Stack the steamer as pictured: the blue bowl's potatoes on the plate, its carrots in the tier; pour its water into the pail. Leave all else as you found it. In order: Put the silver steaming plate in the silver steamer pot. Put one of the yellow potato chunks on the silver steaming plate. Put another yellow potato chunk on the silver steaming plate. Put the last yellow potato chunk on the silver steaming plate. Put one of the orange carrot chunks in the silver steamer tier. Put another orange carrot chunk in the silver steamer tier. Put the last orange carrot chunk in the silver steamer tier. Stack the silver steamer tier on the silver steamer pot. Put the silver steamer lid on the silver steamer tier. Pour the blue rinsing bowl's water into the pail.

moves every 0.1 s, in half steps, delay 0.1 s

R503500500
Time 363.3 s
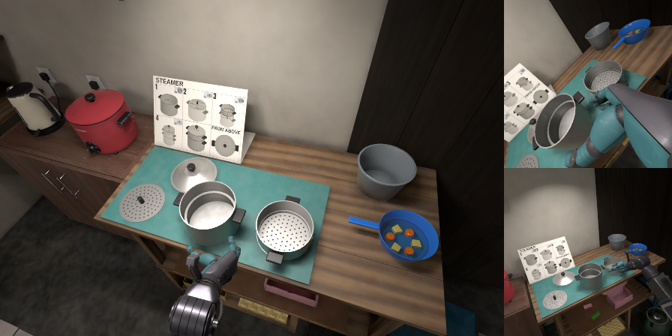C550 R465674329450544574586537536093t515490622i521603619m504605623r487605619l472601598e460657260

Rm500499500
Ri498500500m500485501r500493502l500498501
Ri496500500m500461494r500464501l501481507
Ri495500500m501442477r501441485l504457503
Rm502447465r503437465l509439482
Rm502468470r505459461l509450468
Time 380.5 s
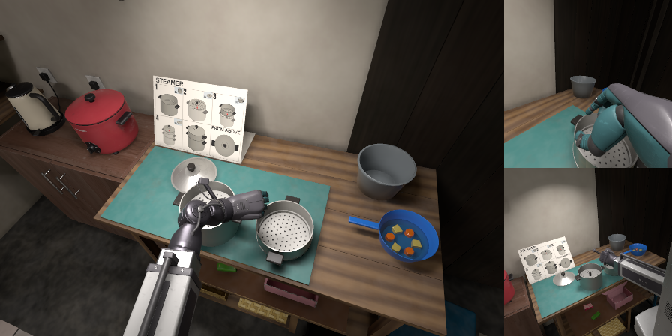C550 R499679368525576559596471497018t515522621i515573623m506536586r491531578l482532571e455649312

R612510486515512486500
R614512485511514488500
R614514485507514493500
R612514484502512497500
R612516484497510500500
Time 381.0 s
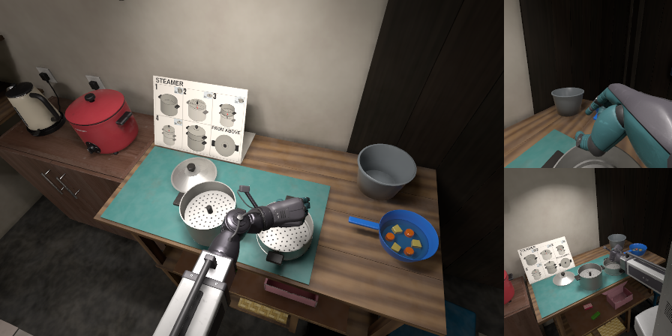C550 R529682365539567563591463483018t515522621i515573623m506536587r491531578l482532571e474657312

R612516484491510506500
R613516482486512510500
R614516480481510513500
R613516479477510515500
R611516481473510518500
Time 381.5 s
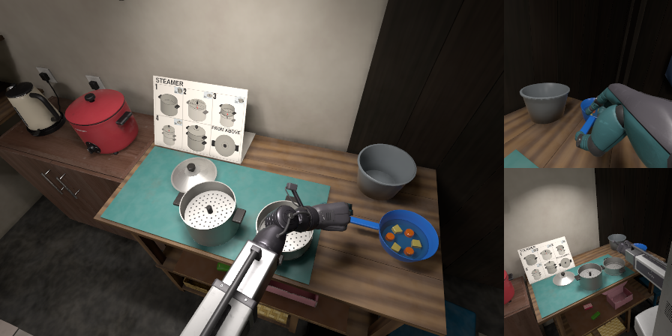C550 R559686359538577551593468479018t515522621i515573623m506536587r491531578l482532571e499657315

R608518483471508521500
R606518482468506521500
R603518479467506519500
R600520480467508519500
R601520478469508520500
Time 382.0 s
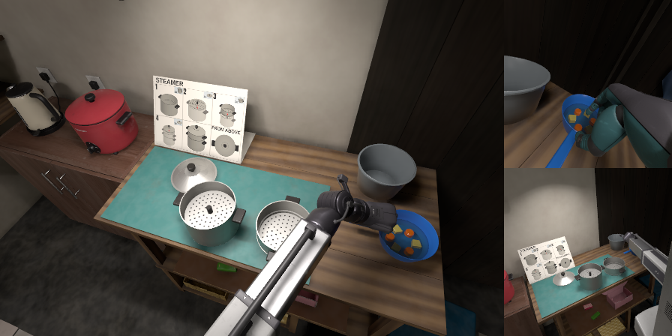C550 R587692353525594524596480480018t515522621i515573623m506536587r491531578l482532571e529651323

R605522476468506517500
R601522475474506513500
R587520478479506509500
R563514483485504504500
R540510489492504501500
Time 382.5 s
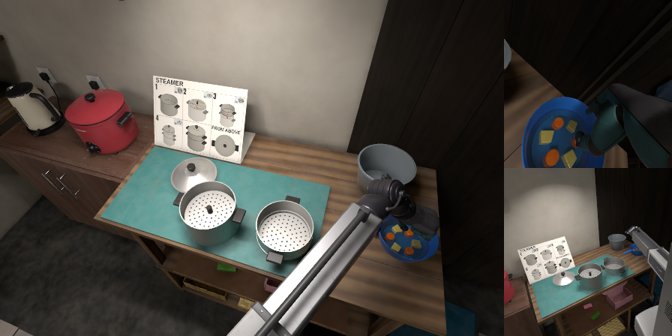C550 R613698346512599499597488479018t515522621i515573623m506536587r491531578l482532571e559650332

R516504494
hold
R500500500
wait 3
R500500500
hold
R498500499
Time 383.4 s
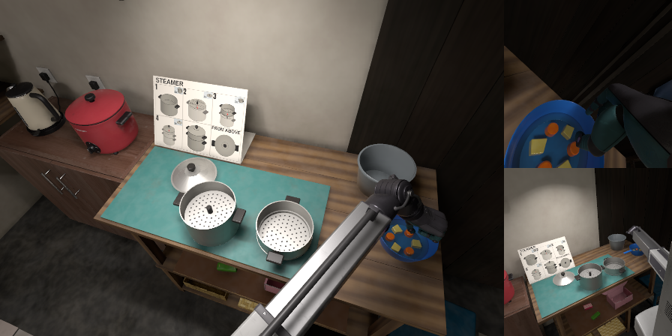C550 R616699345512599497597488478018t515522621i515573623m506536587r491531578l482532571e564651333

hold
R500500500
hold
R498500506499496502500
R492498514497488505500
R484496526494480505500
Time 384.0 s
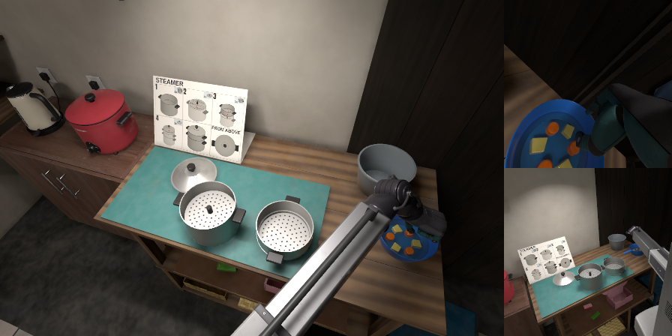C550 R615699346512599497597488479018t515522621i515573623m506536587r491531578l482532571e564651333

R479498537491472509500
R476508542490468510500
R477518540490468510500
R481532533490470510500
R488548524491472509500
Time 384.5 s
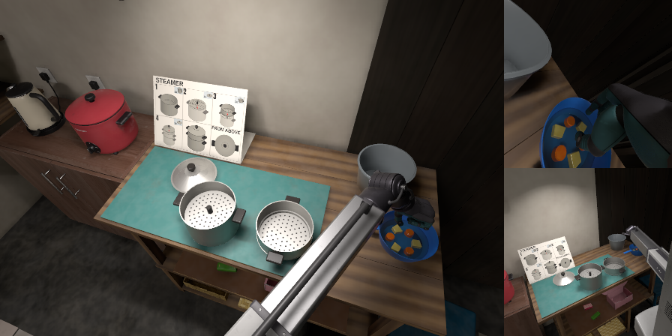C550 R609700355506599491600495504018t515522621i515573623m506536587r491531578l482532571e561651337

R495560511494480505500
R498564503498492503500
R500556500t500502500i500498500
R501542498t500506500i500495500
R501524498t500509501i500492500
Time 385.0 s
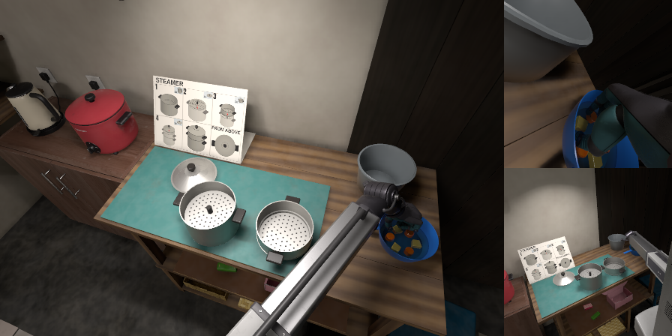C550 R607715358503599486598500519018t515522621i515573623m506536587r491531578l482532571e562663339

R500510500t500510500i501490499
Rt500501500i500499500
Rt500505498i500494499m500499499r500499498l501500499
Rt501511496i501489498m500498496r500499496l501499496
Rt501514495i502485497l502499496
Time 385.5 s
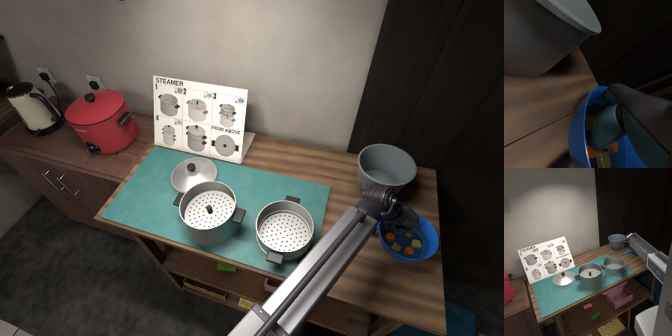C550 R607719358503599487598500519007t515529622i515566623m506536586r491531578l482532570e562665339

Rm500498496r500499496l502499496
R503484500t501514496i502485497m500498496r500499496l502499496
R500458500t501515495i502485496m500498496r500499496l501499496
R491430499504500498500m500499496r500499496l501499496
R477410501513498495500t502517495i502485496m500499496r500499496l501499496
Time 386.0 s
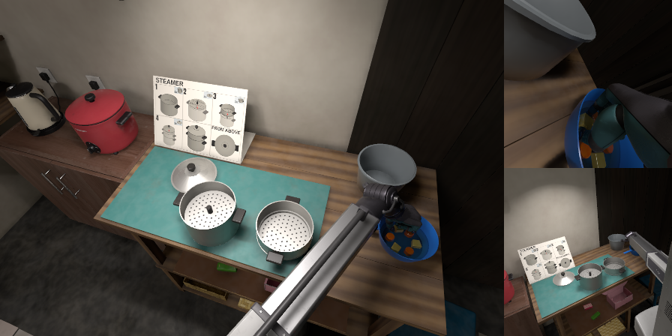C550 R607715358503599487598500519002t515530621i516563622m506533580r492530573l484531564e562662339

R459408503522498489500m500499496r500499496
R442418503529500486500m500499496r500499496l500500498
R431434505532500486500t502516495m500499496r500499496
R426446504535498485500
R426458504535498485500m500500497r500500496l500501499
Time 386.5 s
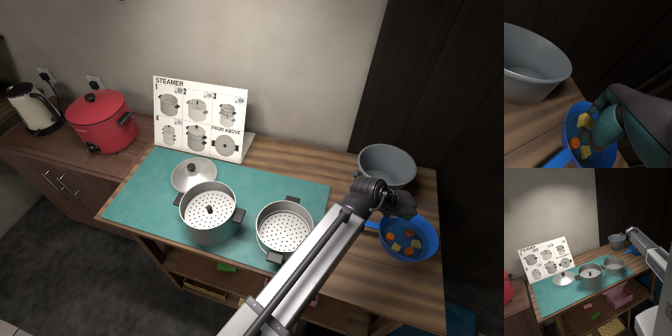C550 R595692360513599508597486518001t515531622i516564622m507532575r492528568l483530559e546646329

R425466506535498485500
R425470509533498484500
R421474508534498483500m500501498r500500497l501501499
R415478509535498485500
R407480510535498485500
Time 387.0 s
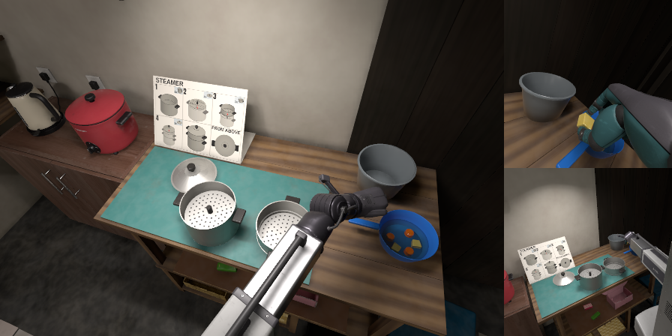C550 R575682362527588539594467512001t515531622i516564622m507532572r492528565l483531557e521648317

R401480511532500486500
R396482512528500488500
R394486515524498490500
R395488517516498494500
R395488517
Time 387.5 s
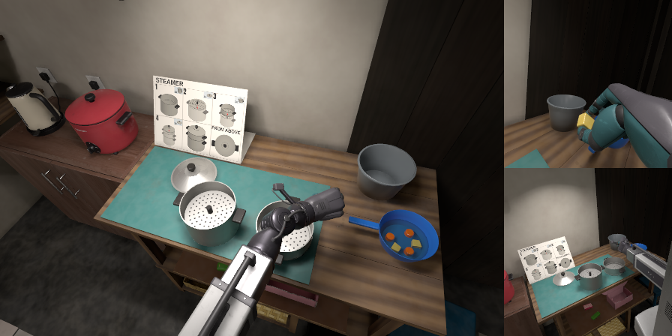C550 R547676366536570561589453501002t515531622i516564622m507533570r492528564l483531556e494654311

R395490517
R394492518492500504500
R396494519481502509500
R397496521475502512500
R399498522470500515500
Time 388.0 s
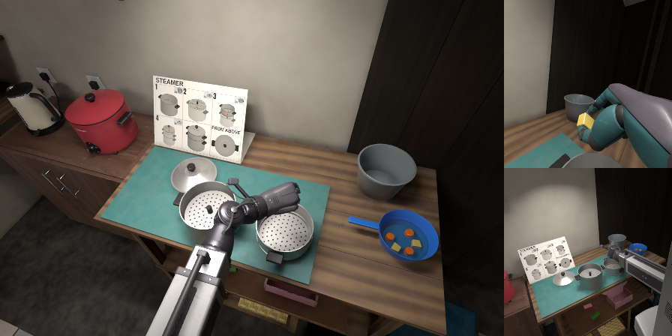C550 R518673371535572559589455502002t515531622i516564622m507533570r492528564l483531556e470650314

R407500520466500517500
R410502520465502519500
R416506519463502518500
R420506520463500518500
R423508519463500518500
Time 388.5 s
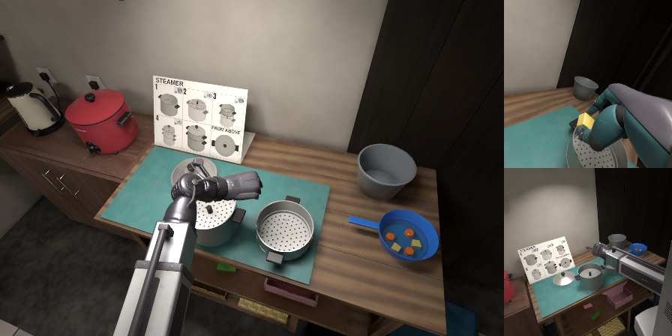C550 R492674375525590535595469511002t515531622i516564622m507533570r492528564l483531556e451639326

R423512519463500518500
R422518521465502519500
R416522522463502521500
R416534519466500517500
R416550519470500515500
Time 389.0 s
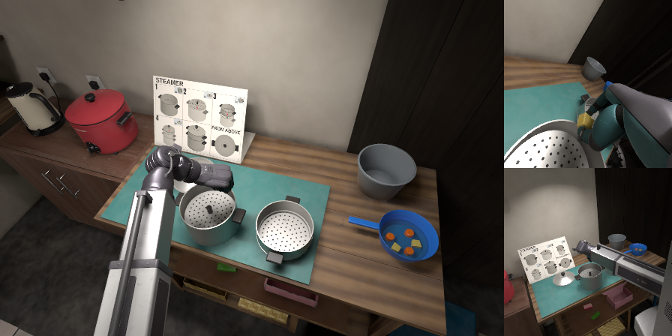C550 R469678379511599504598489517002t515531622i516564622m507533570r492528564l483531556e437633344

R432564516476500513500
R464574509486500510500
R490566503494500505500t501508498i501492499
R500546500t500501500i500499500r500501500
R500524500t500499500i500501500r500501500
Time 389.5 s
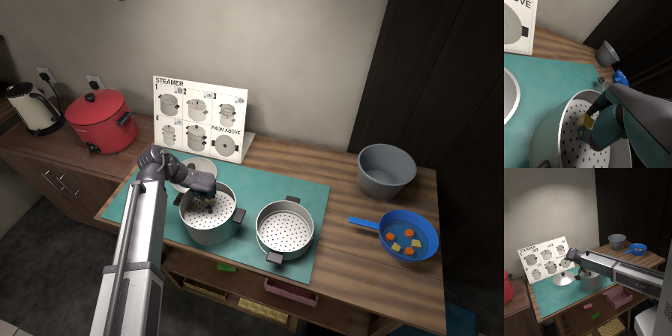C550 R454695381503599487598500517002t515531622i515564622m507533570r492528564l483531556e428644354

R502510501r500499500
R503502500t500500499i500501500r500499500
Rt500499500i500501500
Rt500495500i500505500m500500501l500500501
Rt501491500i500509500m500502505r499500503l499500502
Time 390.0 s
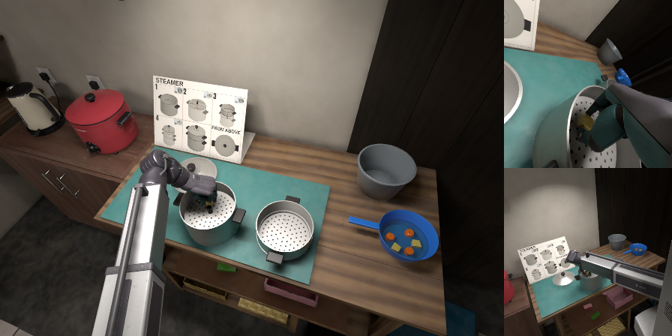C550 R454698381502599487598500518005t514529622i515566623m507533570r493528565l484531556e428647354

Rt501493500m500501510r499502507l499500507
R504500501i500504500m500500510r499502508l499500510
Rm500501509l500500506
Rm500502505r500501503l500500506
Rm500503505r500501503l500500505
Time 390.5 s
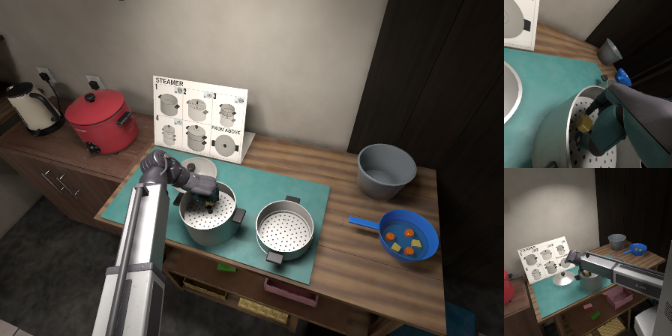C550 R454698381502599486598500518017t515521622i516574623m507534581r492530573l482531565e428647354

Rm500501503r500501503
R503494500m499501502r500501503l500501502
R503470500m499500501l500501502
R511446498504502498500
R536434491512502494500m500500501l500501502
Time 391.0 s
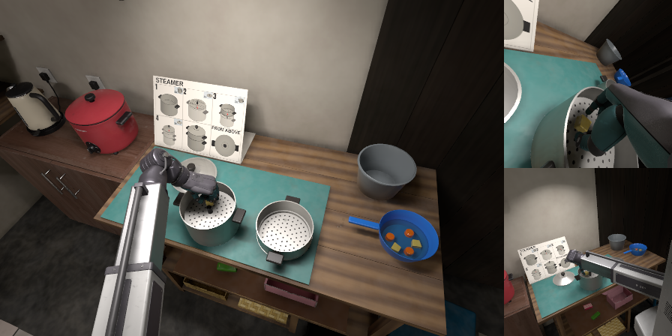C550 R454695381502599486598500518019t515521622i516574623m506536586r492531577l482531569e429645354

R562436482520504489500
R579452478525504486500
R586470475529504484500
R586484475532502483500
R581492476534502483500
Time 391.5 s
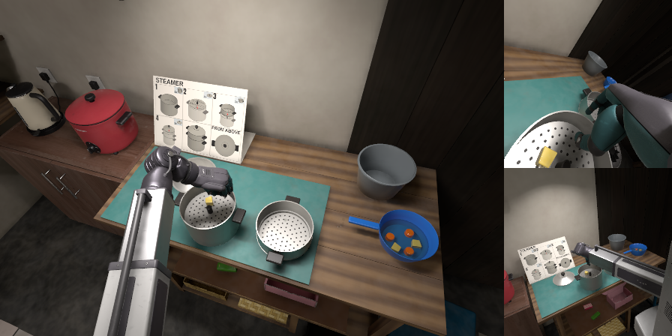C550 R471681377512599505598488513019t515521622i516574623m506536587r492531578l482532570e438637343

R579498478534502483500
R578500479533502484500
R579504478533502484500
R581506476533502484500
R588508476535502485500
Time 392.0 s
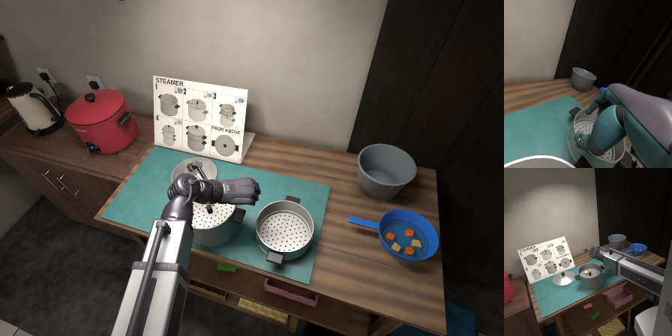C550 R492680372526590534595471505019t515521622i516574623m506536587r492531578l482532571e451644326

R593510475535504485500
R599514474532504486500
R602514474528504488500
R603514475522504493500
R605516476517504497500
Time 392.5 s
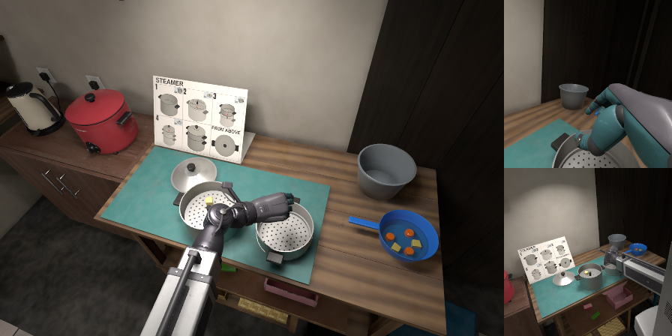C550 R518682366537573558591460492019t515521622i516574623m506536587r492531578l482532571e468656313

R608518476510506500500
R608516476502508504500
R607516477494508508500
R608516478489508512500
R605516479482508515500
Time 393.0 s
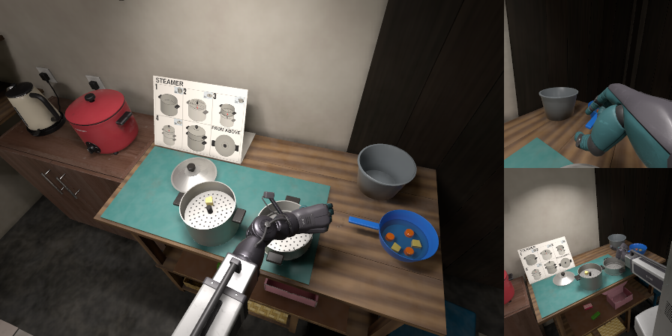C550 R546685360539570560591462485019t515521622i516574623m506536587r492531578l482532571e490660310

R604514481476510517500
R603514482473510518500
R599514484470510518500
R592514484470510518500
R589514485470510518500
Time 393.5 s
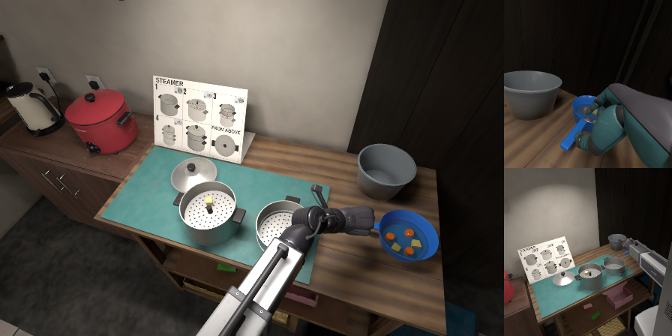C550 R573690355531586540595473484019t515521622i516574623m506536587r492531578l482532571e516654316

R590514483468512517500
R591516486468510517500
R595518484470510515500
R600518483472510515500
R592518484478510511500
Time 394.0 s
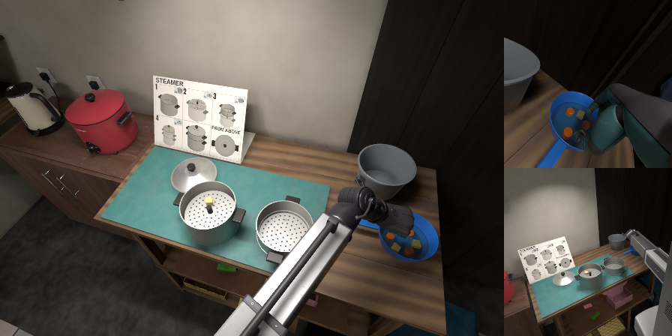C550 R597695349518598511597484482019t515521622i516574623m506536587r492531578l482532571e544650327

R579516485484508506500
R557512489490506503500
R536506491
R518502495
R506502499
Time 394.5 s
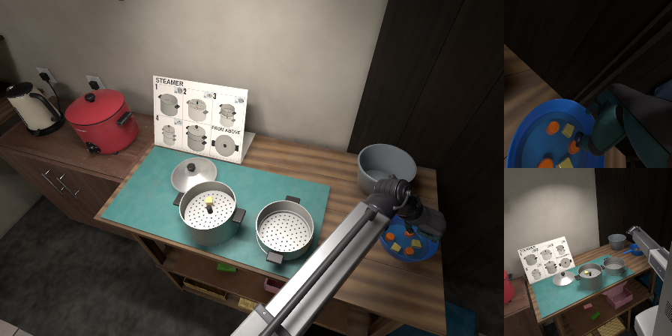C550 R616699345511599497597488477019t515521622i516574623m506536587r492531578l482532571e564651333

hold
hold
hold
hold
hold
